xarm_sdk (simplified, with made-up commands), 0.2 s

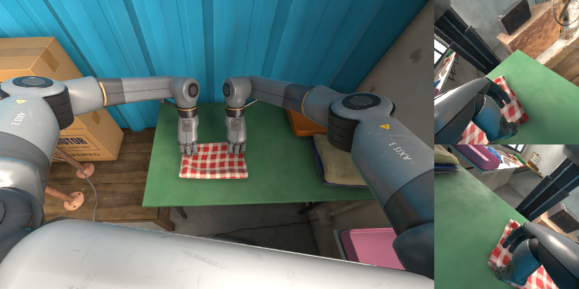R 509 -15 34, 13 2 -99, -98 -17 -14, 41, tips 17 18 124, 26 75 125, 6 75 125, -15 75 121. L 476 175 37, 14 2 -99, 98 16 14, 41, tips 17 -18 123, 26 -75 124, 6 -75 124, -15 -75 121. Base. Head 8 58. Camera 119 10 640, 52 7 -85, 14 -99 0
right.set_servo_cartesian([509.0, -15.1, 33.6, -172.2, -0.3, -80.2])
right.set_gripper_position(359)
right.move_thumb(16.7, 18.0, 123.6)
right.move_index(26.1, 75.0, 124.9)
right.move_middle(5.6, 75.1, 124.6)
right.move_ring(-15.1, 74.9, 121.3)
left.set_servo_cartesian([476.1, 174.9, 36.8, 172.0, 0.2, 99.4])
left.set_gripper_position(361)
left.move_thumb(16.8, -18.0, 123.5)
left.move_index(26.1, -75.0, 124.4)
left.move_middle(5.6, -75.4, 124.4)
left.move_ring(-15.1, -75.5, 120.8)
base.move(0.0, 0.0, 0.0)
head.move(8.0, 58.0)

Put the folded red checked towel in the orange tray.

right.set_servo_cartesian([511.5, -14.7, 33.8, -172.2, -0.4, -80.2])
right.set_gripper_position(363)
right.move_thumb(16.7, 17.5, 123.3)
right.move_index(26.0, 74.9, 124.8)
right.move_middle(5.6, 75.5, 124.6)
right.move_ring(-15.5, 75.1, 121.4)
left.set_servo_cartesian([479.3, 175.5, 36.7, 172.0, 0.2, 99.4])
left.set_gripper_position(360)
left.move_thumb(17.0, -17.4, 123.4)
left.move_index(25.9, -74.7, 124.2)
left.move_middle(5.6, -75.5, 124.3)
left.move_ring(-15.2, -75.8, 121.6)
